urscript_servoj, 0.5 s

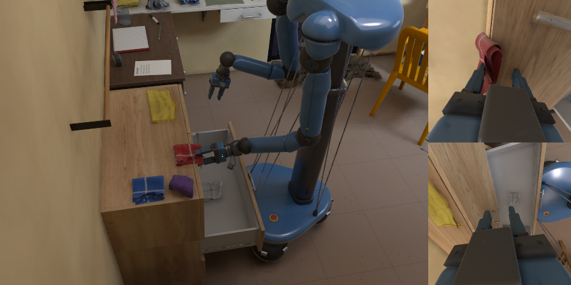R joints 9 -22 130 3 -93 81, 353 -250 853, 27 0 -96, -96 -1 -27, 40. L joints -35 -12 75 -111 -37 32, 485 88 774, 98 0 -18, -18 0 -98, 60. Torso joints 691. Base. Camera 643 1333 2124, -13 -70 -71, -98 17 1
servoj([0.1631, -0.3764, 2.2654, 0.0483, -1.6159, 1.4097]) # right
rq_move(147) # right
servoj([-0.6057, -0.2102, 1.3056, -1.9326, -0.6465, 0.5617]) # left
rq_move(91) # left
set_torso([0.691])
set_base([0.000, 0.000, 0.0000])

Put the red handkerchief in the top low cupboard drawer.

servoj([-0.6146, -0.2364, 1.3682, -1.9376, -0.6614, 0.5526]) # left
rq_move(178) # left
